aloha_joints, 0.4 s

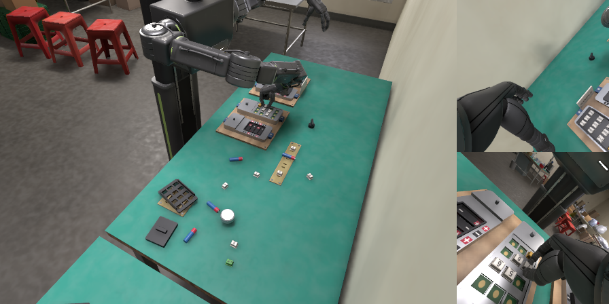R joints 87 -9 -112 76 129 -80 -115, 332 106 43, 1 1 -100, -99 -15 -1, 1, tips 14 29 104, 14 49 105, 5 38 53, -8 36 47, -18 35 42. L joints -62 64 90 127 89 -82 10, 328 465 264, 0 0 -100, -100 0 0, 81, tips 13 10 103, 18 -89 104, 3 -90 105, -11 -90 102, -24 -88 86. Torso joints 696. Base. Camera 811 -768 763, -43 55 -72, 79 62 0
[-1.078, 1.108, 1.574, 2.210, 1.545, -1.423, 0.178, 1.00, 0.013, 0.010, 0.103, 0.018, -0.089, 0.104, 0.003, -0.090, 0.105, -0.011, -0.090, 0.102, -0.024, -0.088, 0.086, 1.519, -0.151, -1.963, 1.321, 2.245, -1.395, -2.002, 0.02, 0.014, 0.029, 0.104, 0.014, 0.049, 0.105, 0.005, 0.038, 0.053, -0.008, 0.036, 0.047, -0.018, 0.035, 0.042, 0.696, 0.000, 0.000, 0.000]

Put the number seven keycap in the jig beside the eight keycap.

[-1.079, 1.107, 1.571, 2.211, 1.544, -1.420, 0.178, 1.00, 0.013, 0.010, 0.103, 0.018, -0.089, 0.104, 0.003, -0.090, 0.105, -0.011, -0.090, 0.102, -0.024, -0.088, 0.086, 1.506, -0.150, -1.953, 1.316, 2.230, -1.403, -1.999, 0.03, 0.013, 0.028, 0.104, 0.014, 0.050, 0.105, 0.005, 0.038, 0.053, -0.008, 0.035, 0.048, -0.018, 0.034, 0.043, 0.697, 0.000, 0.000, 0.000]
